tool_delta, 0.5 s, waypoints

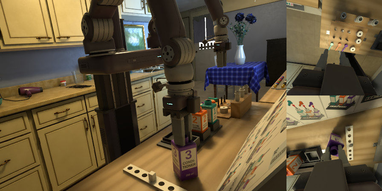R 80 234 457, -1 100 0, -67 0 -74, 26. L 421 119 1031, 0 100 -1, -67 -1 -74, 40. Base. Camera 347, -3 23 97, 99 11 0

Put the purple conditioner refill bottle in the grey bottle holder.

R497495482500500498494 L500500500 B500500500
